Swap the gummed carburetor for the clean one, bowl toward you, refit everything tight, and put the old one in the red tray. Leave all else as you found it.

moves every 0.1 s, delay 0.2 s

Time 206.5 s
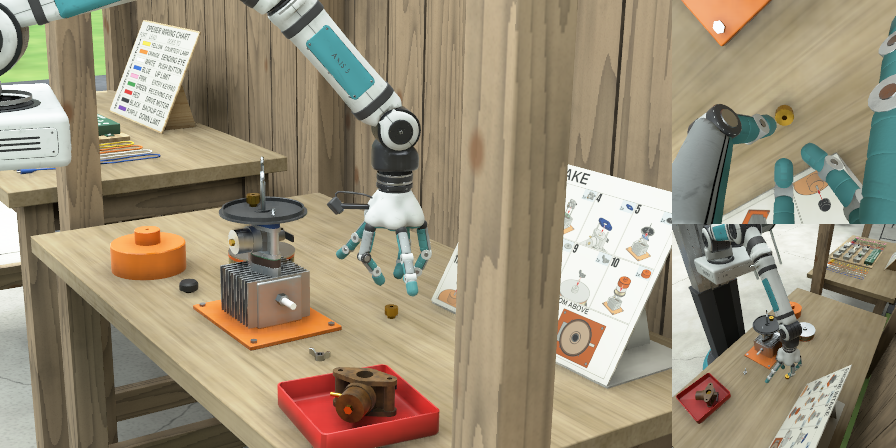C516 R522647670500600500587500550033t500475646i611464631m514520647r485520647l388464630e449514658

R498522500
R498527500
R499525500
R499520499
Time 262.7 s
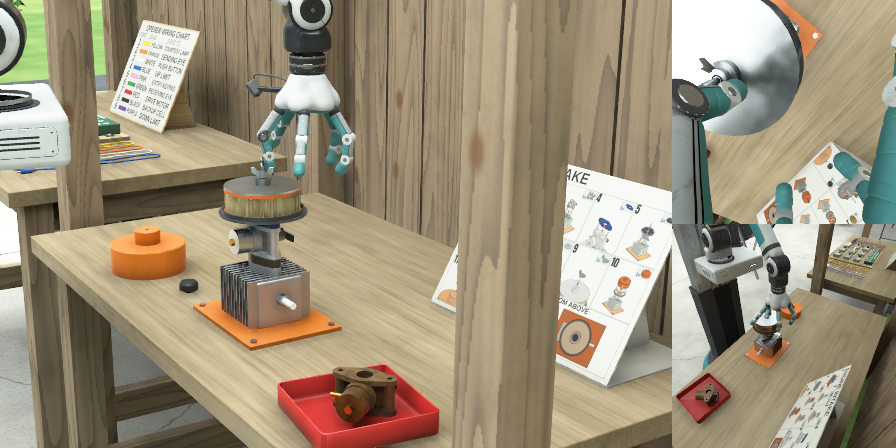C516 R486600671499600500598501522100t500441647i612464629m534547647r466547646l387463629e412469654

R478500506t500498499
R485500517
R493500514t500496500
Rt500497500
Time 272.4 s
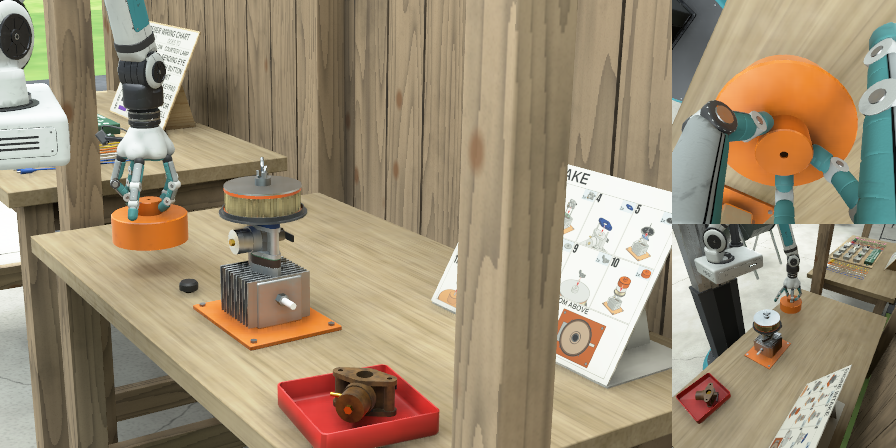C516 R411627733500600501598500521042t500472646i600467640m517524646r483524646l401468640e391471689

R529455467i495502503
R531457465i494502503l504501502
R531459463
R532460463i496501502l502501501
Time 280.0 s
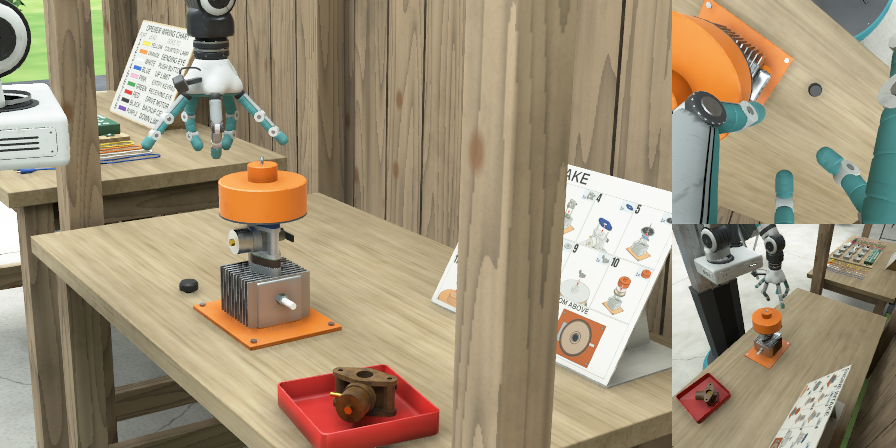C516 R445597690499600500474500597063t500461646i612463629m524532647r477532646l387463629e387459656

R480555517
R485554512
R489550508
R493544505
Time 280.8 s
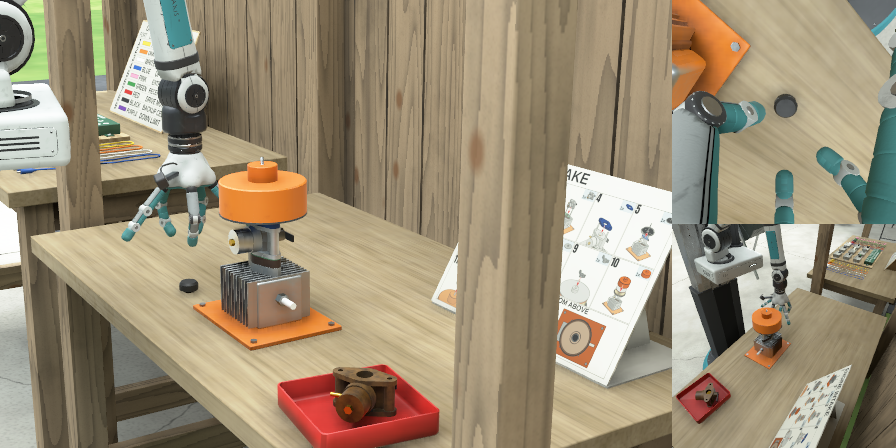C516 R432640703499600500468500595063t500461646i612463629m524532647r477532646l387463629e412479685

R500503499500500499500
hold
hold
R499510500t500501500m499499500r500499500
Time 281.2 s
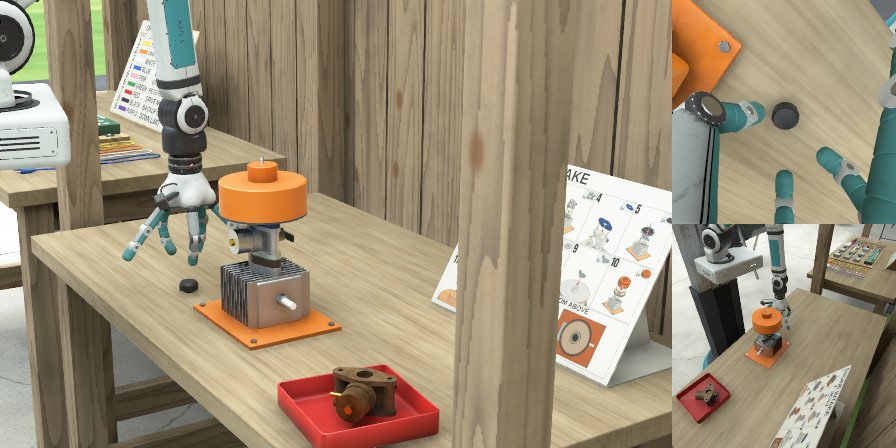C516 R431647703500600500468500595063t500461646i612463629m524532647r477532646l387463629e416485689

R498521500t500504500m497496500r502496500
R498526500
R499525499t500504500m497496500r503496500
R499520498t500504500m497496500r503496500
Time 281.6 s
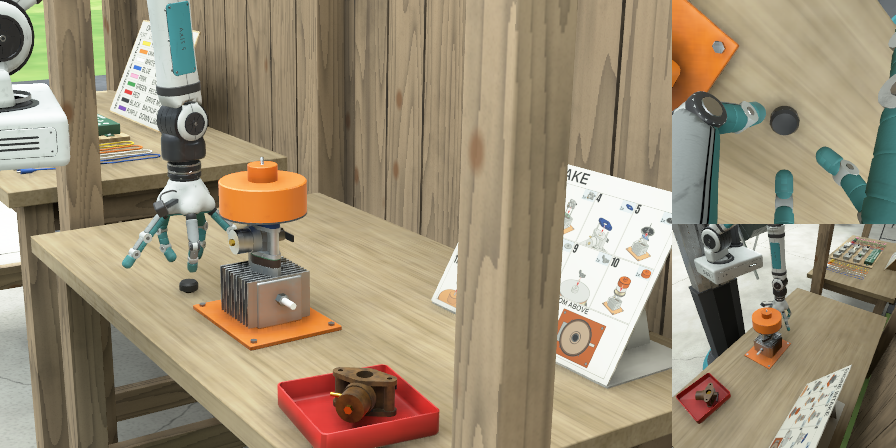C516 R431652704500600500468500595061t500462646i612463629m523531647r477531646l387463629e418489691

R500514499t500504500r503496500
R499507499t500502499m499498499r501499499
Rt500507498i497501503m496494498r504495498l502501502
Rt500499500i501500500m499500500r500501500l500501500
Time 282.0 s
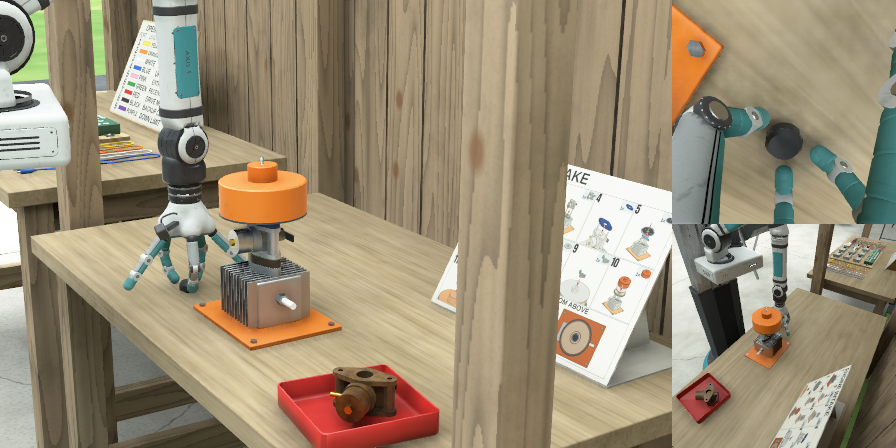C516 R431662704500600500468500595048t500468646i612463629m519526647r481526646l387463629e423498696

R500499499t500504499i499501501m497497499r503496499l501501501
Rt500498501i501500499m500501501r499501501l499500499
Rt500502501m499498501r501498501
Rt500502501m499498501r501498501
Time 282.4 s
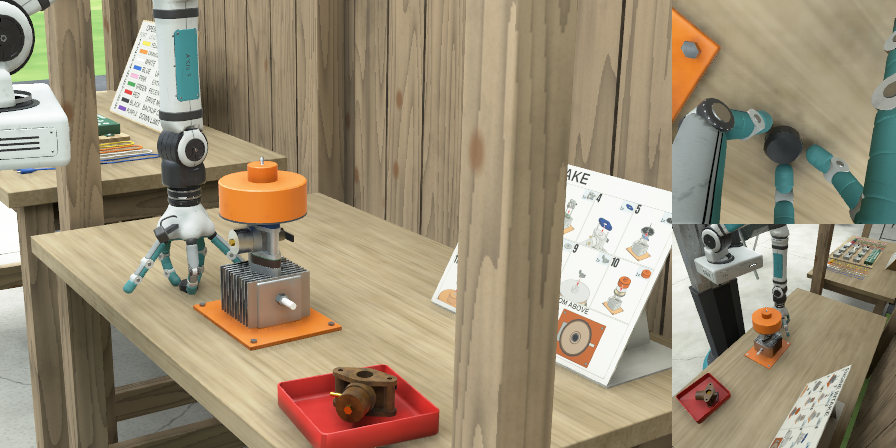C516 R431662704500600500468500595042t500470645i611464631m517523646r483524645l388464630e423498696

Rt500503501m498497501r502497501
Rt500504500m497496500r503496500
Rt500504500m497496500r503496500
Rt500505500m497495500r503496500
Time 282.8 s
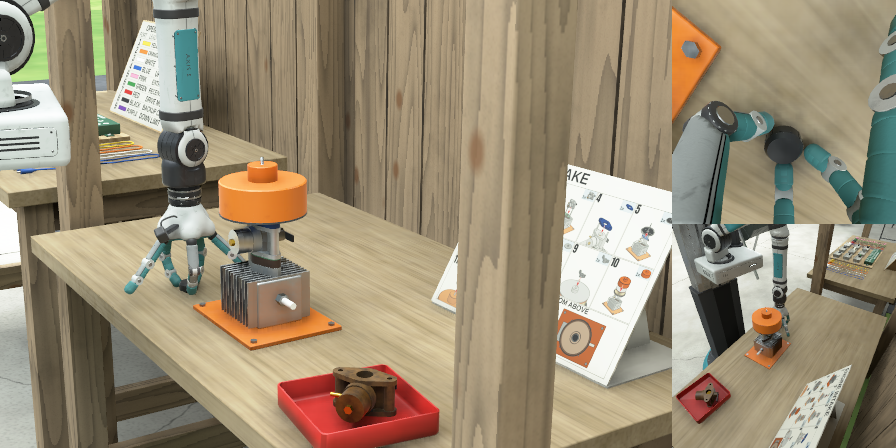C516 R431662704500600500468500595038t500473646i610464632m516522647r484522647l388464630e423498696

Rt500504500m497495500r503496500
Rt500501499m498498499r501498499
Rt500505497i501500499m496496497r503496497l502500502
Rt500509495i497501502m495493495r505493495l506502505
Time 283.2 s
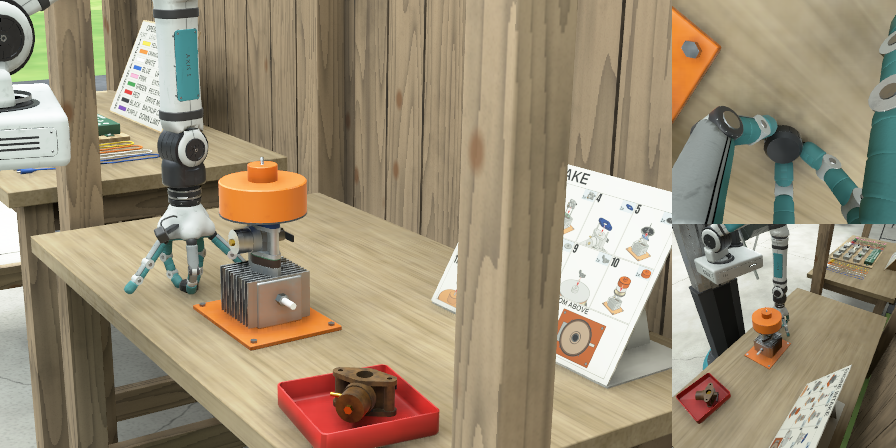C516 R431662704500600500468500595031t500476647i610464632m514518648r486519647l388464630e423498696

Rt500510495i494502505m495493495
R500497499i494502505l506502505
R499489499i496501503r505494497l506502505
R499478499500499500500t500509496i498501502m495494497l506502505
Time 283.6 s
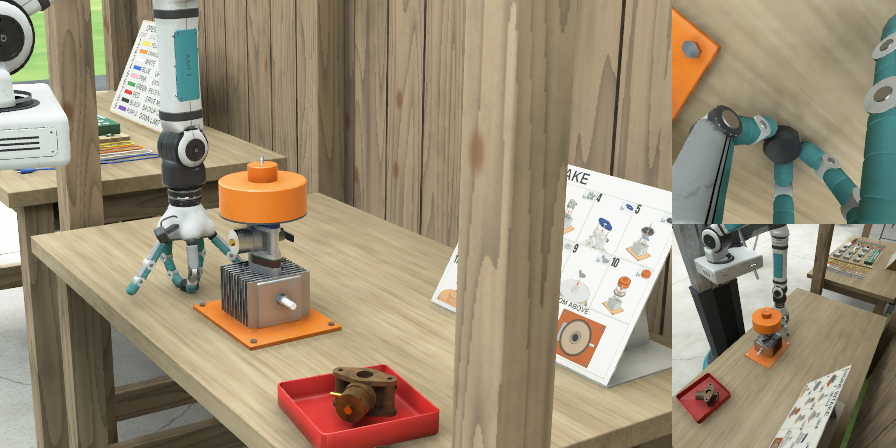C516 R431662704500600500468500595028t500477646i605466636m513517646r487518646l392465634e423498696

R500466498500495500500i498500501l506502504
R501457498500490500500l506502504
R502449496500485501500
R504444494500483501500i497501502m494494496l505502503
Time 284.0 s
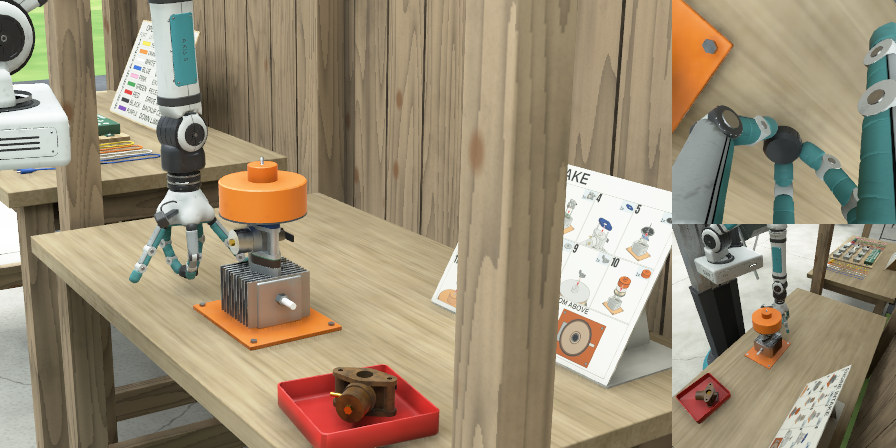C516 R431653704500600500465500594029t500477646i600468640m513517646r487518646l399467639e418490692

R508441491500482500500
R511441488500482500500
R515443485499482500500i498501501l503501502
R518444482499482500500
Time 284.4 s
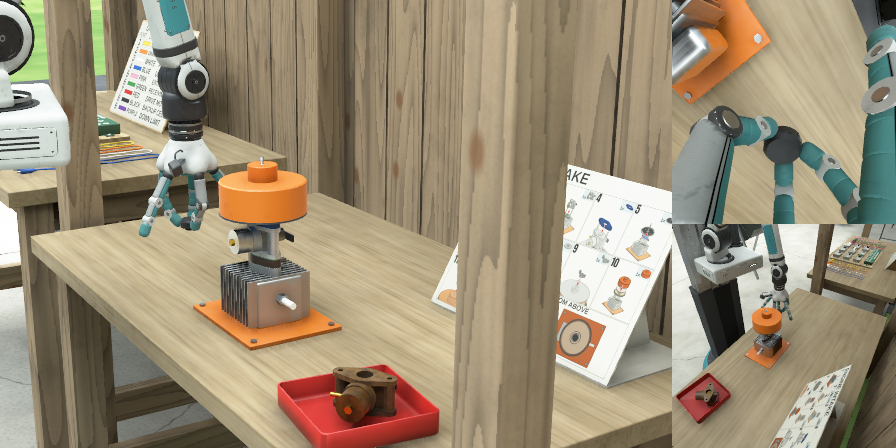C516 R434625701500600501440500580029t500477646i597468641m513517646r486518646l405470643e401467672

R522446479500481501500
R525450475500481501500i498501501r506493496l501500500
R530455471499482500500
R533459469499482500500i497501501
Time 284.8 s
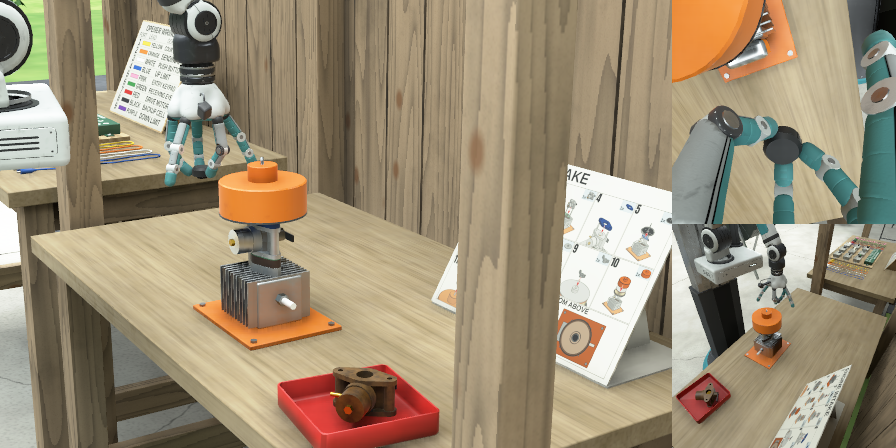C516 R442601693500600501420499560029t500477646i596469642m513517646r486518646l407470644e387459656

R534467468499483500500i497501501l502500500
R534475468499485500500
R532486469499486500500i497501502l503501501
R528496473499488500500
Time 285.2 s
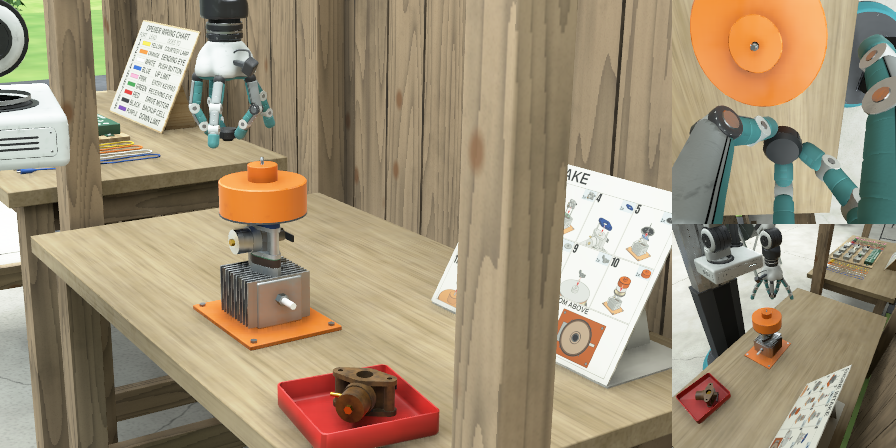C516 R456585679500600500407499537028t500477646i592470644m513517646r486518646l409470644e384457651

R520507480500491499500
R512514488500493499500
R505515494
R501513498
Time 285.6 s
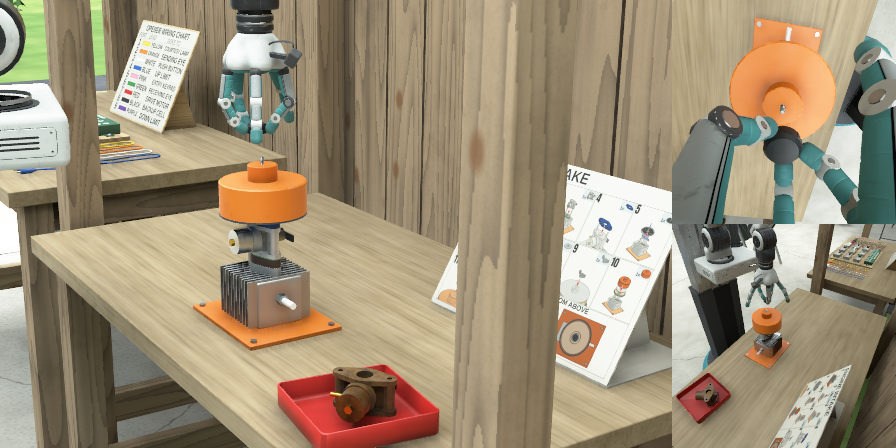C516 R466584670499600500403499522028t500477646i590471645m513517646r486518646l411471645e389459650

R499507499
hold
hold
R499499499500499500500
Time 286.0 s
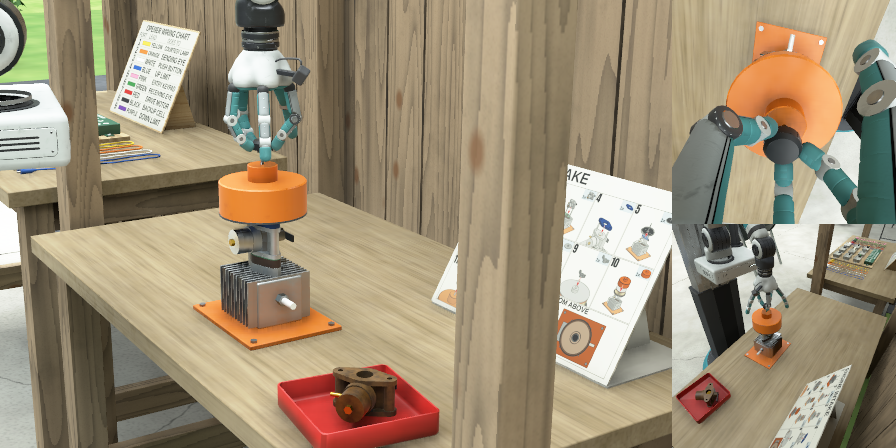C516 R468590668500600500402500519028t500477646i590471646m513517646r486518646l411471645e393460651

hold
hold
R499500499
R499501499
R499503499
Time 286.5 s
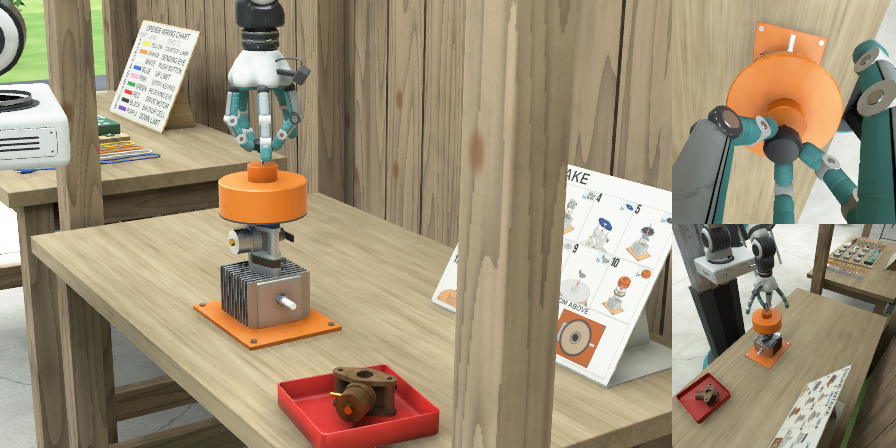C516 R468590668500600500402500518028t500477646i590471646m513517646r486518646l411471645e393460651

R499504499
R499504499
R499503499
R499503499
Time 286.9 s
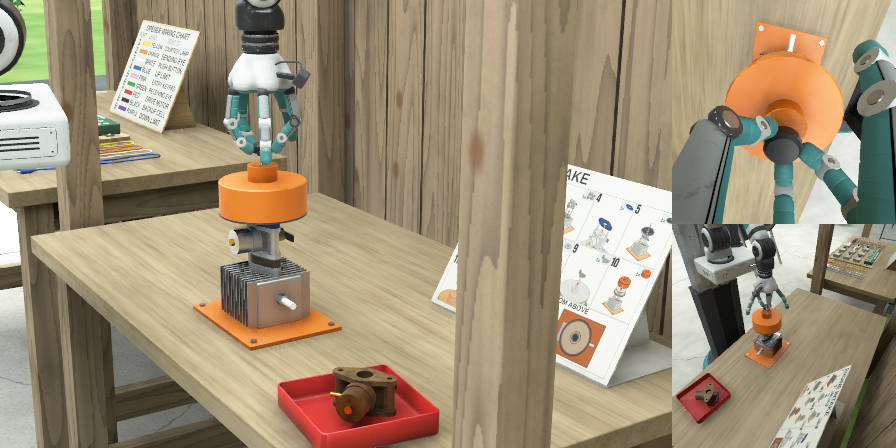C516 R468591668500600500402500518028t500477646i590471646m513517646r486518646l411471645e394460651

R499504499
R499504499
R500503499
R500501499
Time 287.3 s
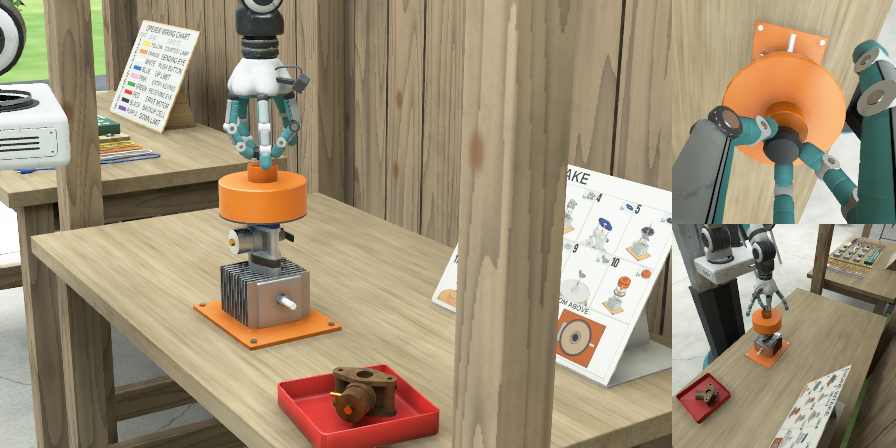C516 R468593668500600500402500518028t500477646i590471646m513517646r487518646l411471645e396461651

hold
hold
R500499499500501500500
R500499499500505500500
R500499499500522500500
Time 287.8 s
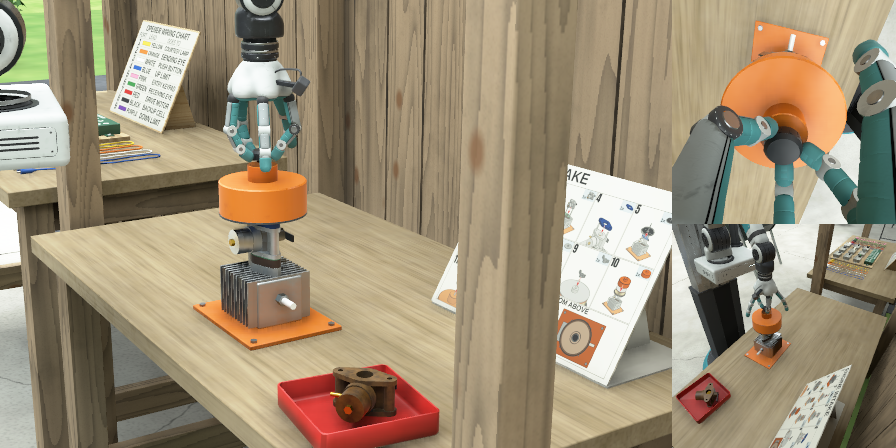C516 R468594668500600500402500519028t500477646i590471646m513518646r487518646l411471645e396461651

R500499499500541500500
R500499499500550500500
R500499499500552499500
R500499499500552499500
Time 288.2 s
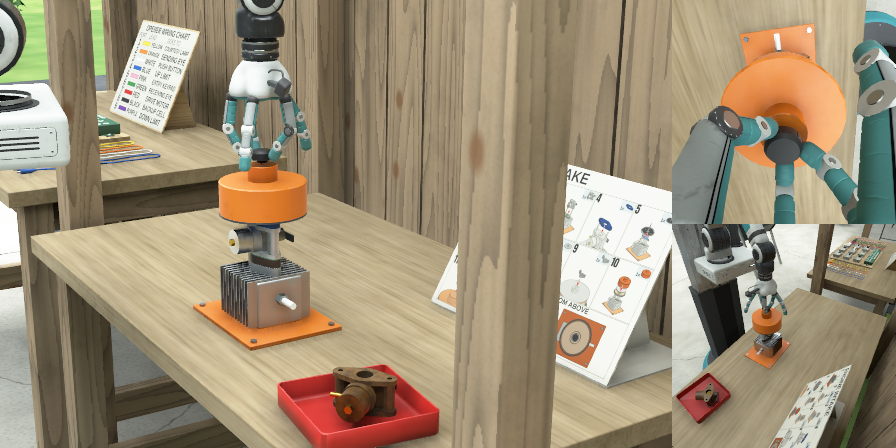C516 R468594668499600500425500566029t500478646i590471646m514517646r488519646l411471645e396461651

R499499499500552500500t500507497i501500499m492494496r504492496
R500499499500552500500
R500499499500551500500
R499499498500551500500i499500500
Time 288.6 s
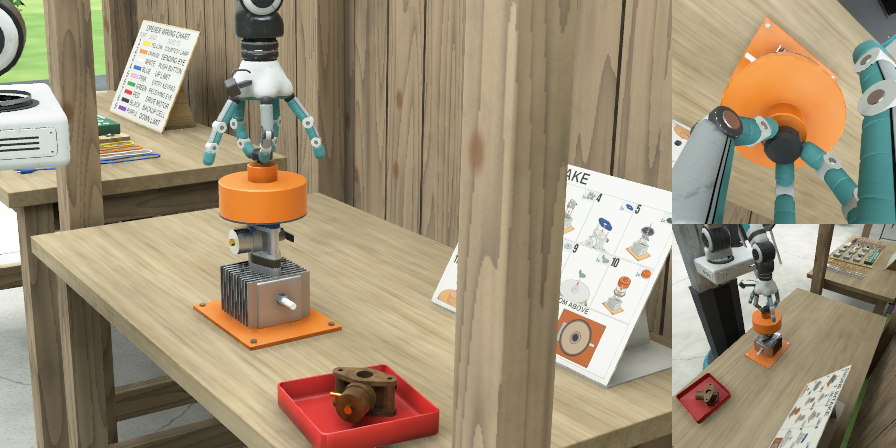C516 R468594668500600500496500600029t500477646i590471645m513518646r487518646l411471645e396461651

R500499498500552500500
R500499498500552500500
R499499498501552500500
R499499498501552500500
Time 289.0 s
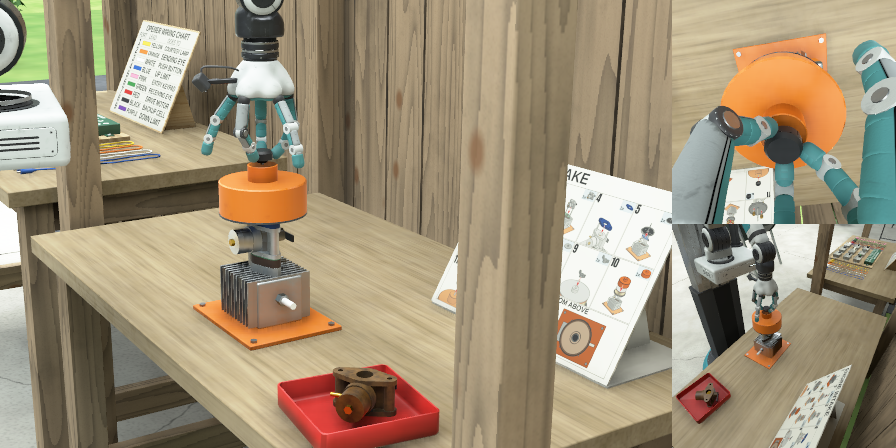C516 R468594669500600500561500580029t500477646i589471645m513518646r487518646l411471645e396461651

R499499498500551500500
R499499498500551500500
R499499498500552500500
R499499498500552500500
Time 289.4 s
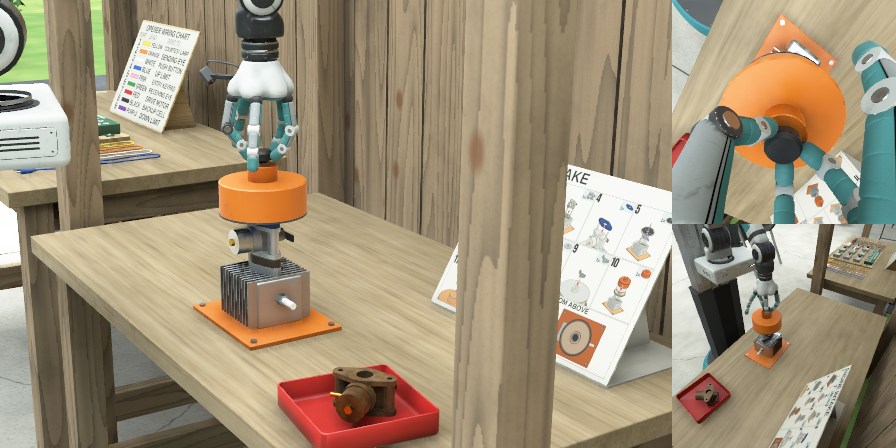C516 R468594669500600500599500513029t500477646i589471645m513518646r487518646l411471645e396461651

R499499499500551500500
R499499499500551500500
R499499498500552500500
R498499499500552500500
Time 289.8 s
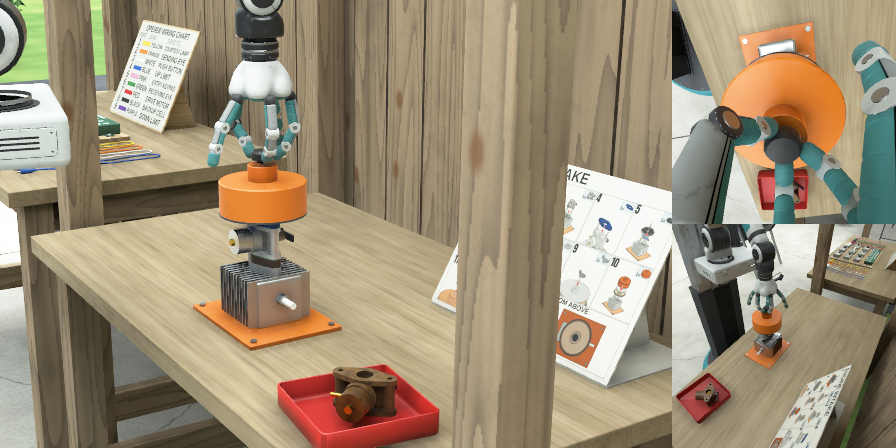C516 R468594668500600500578500438029t500477646i589471645m513518646r487518646l411471645e396461651

R498499499500552500500
R499499499500551500500
R499499499500551500500
R499499499500550500500
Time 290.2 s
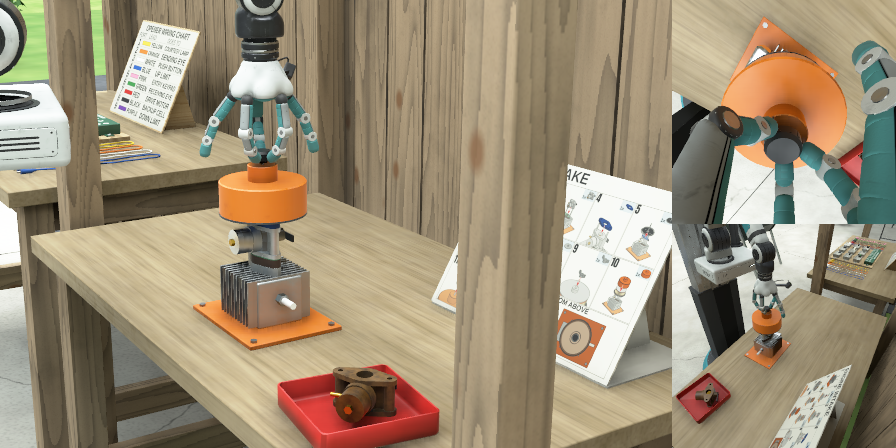C516 R468594668500600500500500400029t500477646i589471645m513518646r487518646l411471645e396461651

R499499499500534500500
R499499499500513499500
hold
R499499500500500500500
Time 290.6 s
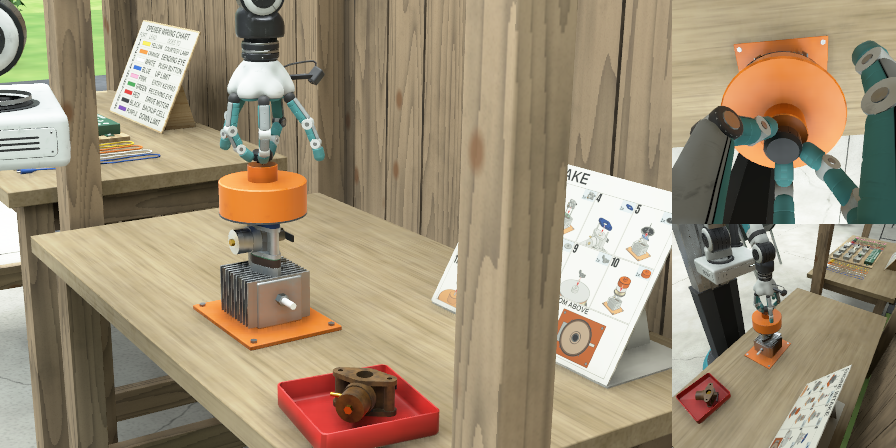C516 R468594668500600500452500412028t500477646i589471645m513518646r487518646l411471645e396461651

hold
Rt500507497m494495497r504493497
Rt500503499m497498499r502497499
R499499499500498500500t500499500m500501500r499500500
R499499499500482500500
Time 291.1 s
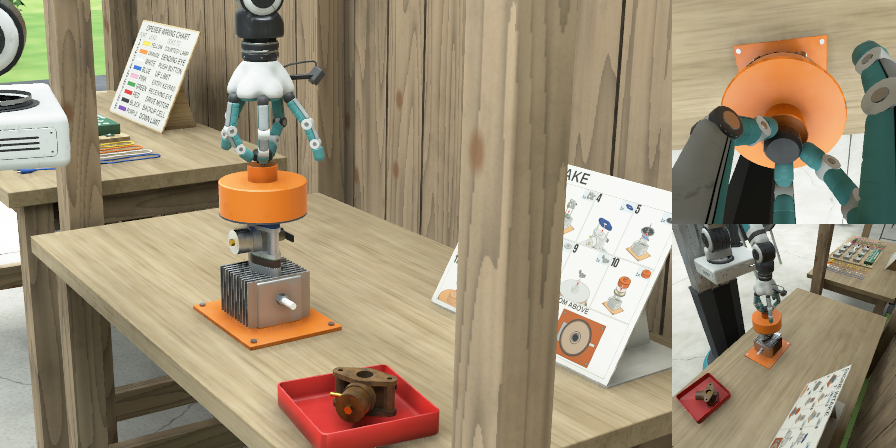C516 R468594668500600500452500412029t500477646i589471645m513518647r487518646l411471645e396461651

R499499499500462500500t500499500m500501500r500501500
R499499499500452500500t500499500m501500500r500501500
R499499499500449500500t500498500m502501500r499502500
R499500499500448500500t500494500i506498497m505506500r497505500l494498497
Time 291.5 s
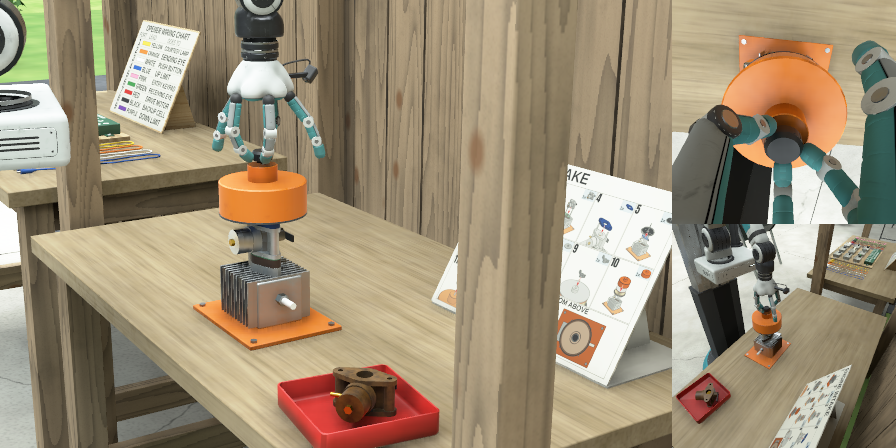C516 R468594668500600499479499402032t500476646i589471645m513519647r485519647l411471645e396461651

R499500499500449500500t500491500i513496493m507508499r495508500l488496493
R499499499500449500500t500488500i513496492m507510500r493510500l487496492
R500499499500449500500t500488500i513496492m507510500r492510500l487496492
R500499499500449500500t500488500i511496491m507510500r492510500l490497493
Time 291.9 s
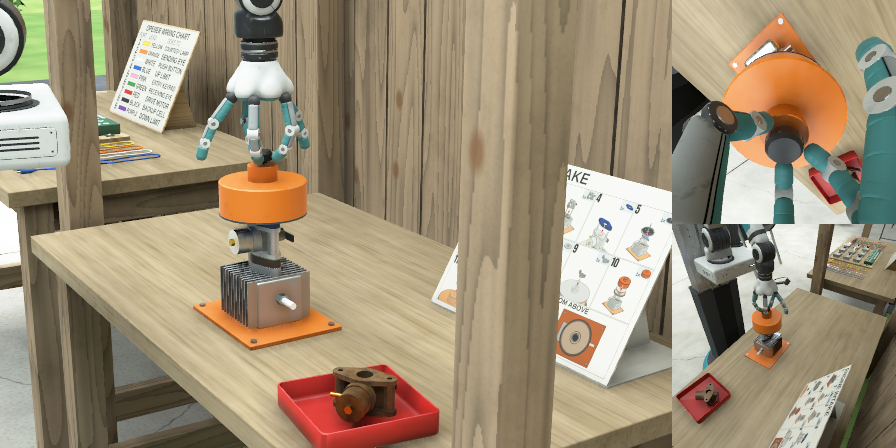C516 R468594668501600500563499422046t500468646i597469641m518525646r482525647l404469641e396461651

R499499499500449501500t500489500i509497493m507509500r493510500l492497494
R499499499500449501500t500493500i506498494l493498494
R499500499500449500500t500497500i504499496m503504500l495498496
R499499499500449500500
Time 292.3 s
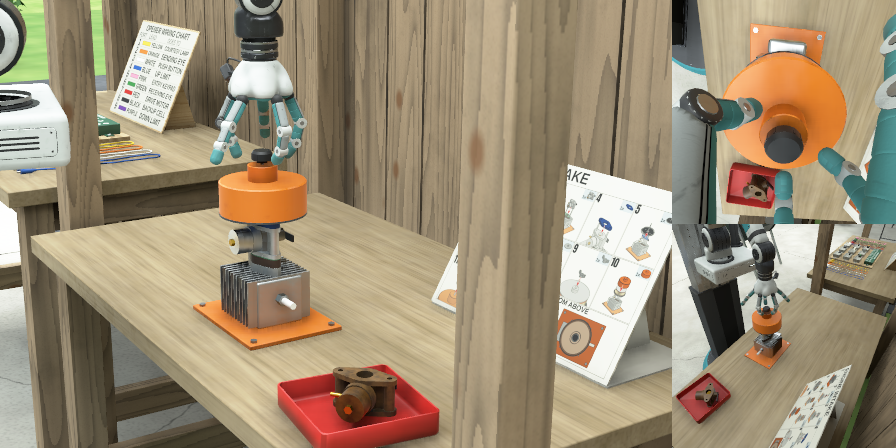C516 R468594668500600500598500480071t500455646i608465633m525535647r474535647l393465634e396461651

R500499499500449500500
R501499501500449500500i500499500
R500500502500449500500i500500501
R499500502500449500500
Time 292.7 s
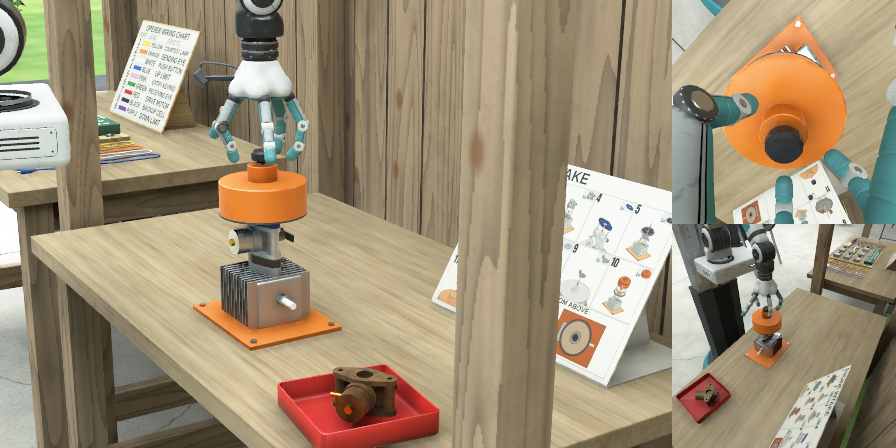C516 R468594668500600500583500556080t500452646i612464629m528539647r472539647l387463629e396461651

R498499502500449500500i501500500
R497499502500449500500
R496499502500449500500
R495499501500449500500
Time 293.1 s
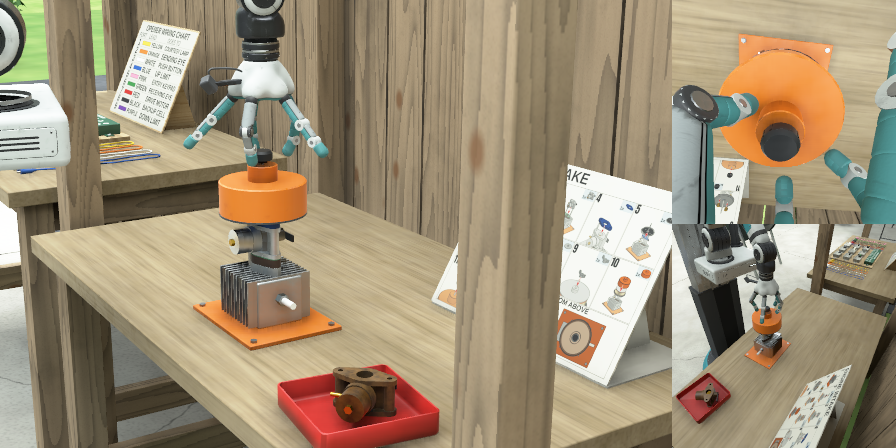C516 R468594670500600500519500598080t500452646i613463629m528539647r472539647l387463629e396461652

R494499499500449500500
R494500498500449500500
R493500497500449500500
R494499495500449500500
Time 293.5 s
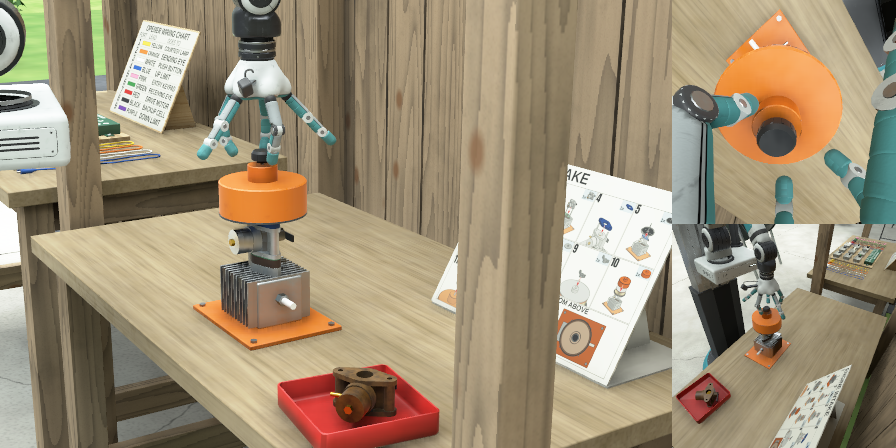C516 R466594671500600500435500576080t500452646i612464630m528539647r472539647l387463629e395460652

R495499493500450500500
R496499493500459500500
R497499496500479500500
hold
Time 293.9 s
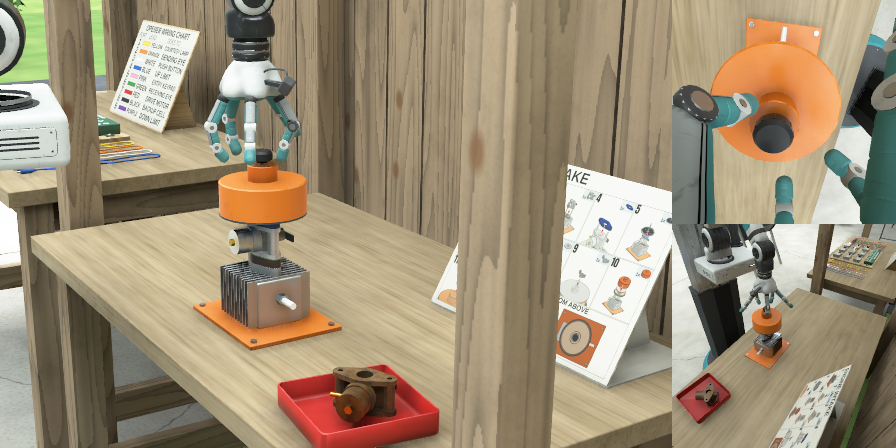C516 R464594669500600499401500511080t500452646i612464630m528539647r472539647l387463629e393460651

hold
R490500490500500500500
R479500482
R474499486
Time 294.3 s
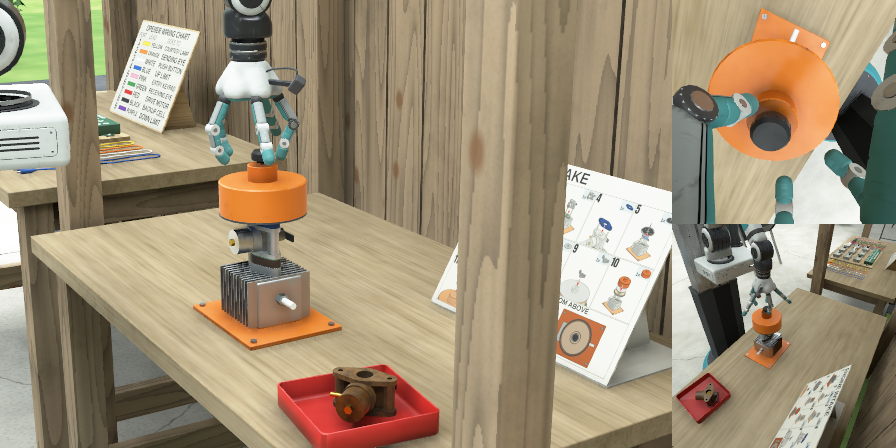C516 R463594668500600499400500500080t500452646i612464630m528539647r472539647l387463629e392459650

R474499496
R477500509t500507499
R484500520t500508499
R497499526t500505500
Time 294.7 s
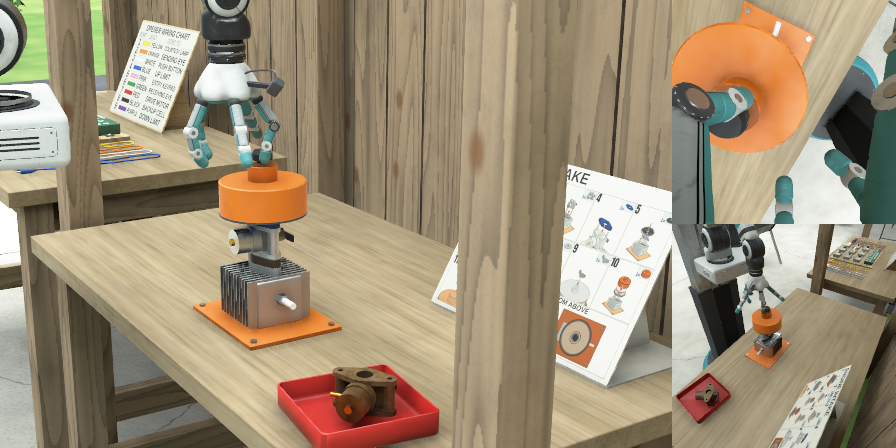C516 R453594663500600499400500501083t500448647i612464630m528539647r472539647l388463630e384457648

R509500523t500501500
R518500512t500499500
R523500501t500497500
R521500490501500500500
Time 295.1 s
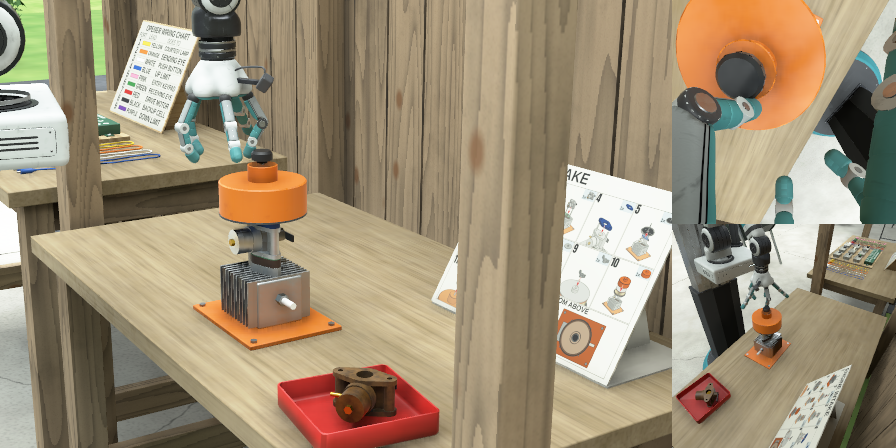C516 R453594673500600499400500500077t500457646i612464630m528539647r472539647l388463630e387458651

R515500479t500490503
R503500471t500490502
R489500473
R479499485t500501500
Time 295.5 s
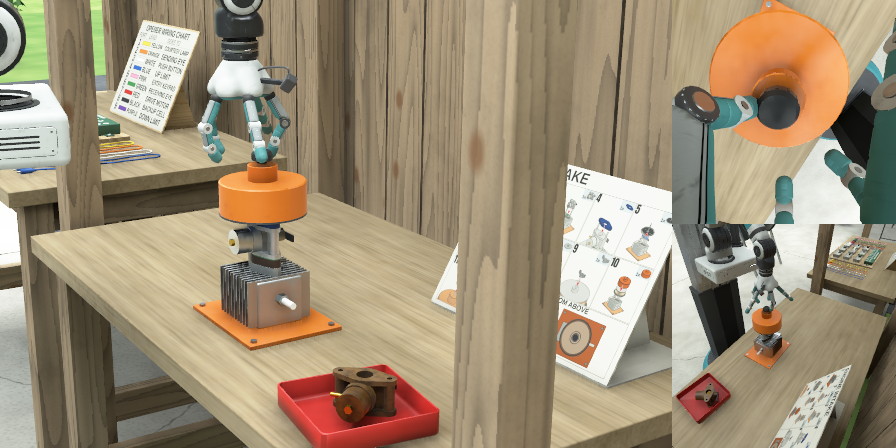C516 R460594671500600500400500498080t500451647i612464630m528539647r472539647l388463630e391459651

R476499497t500503500
R478500509t500506499
R484500519t500509499
R497500526t500508499
